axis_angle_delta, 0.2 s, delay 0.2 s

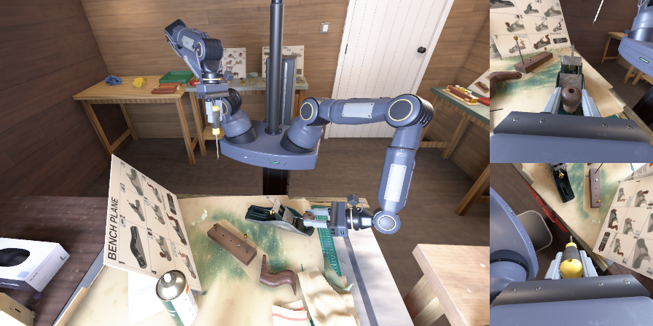R 303 -138 318, 25 7 -97, 92 -34 21, 32. L 433 241 57, 0 -96 -29, -100 0 -1, 38. Base. Camera 971 238 670, -75 -30 -59, -34 94 -5

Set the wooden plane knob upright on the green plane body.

right position: 0.0 0.0 0.0; gripper: 0.0
left position: 0.0 -0.1 -0.2; gripper: 3.3
base: 0.0 0.0 0.0
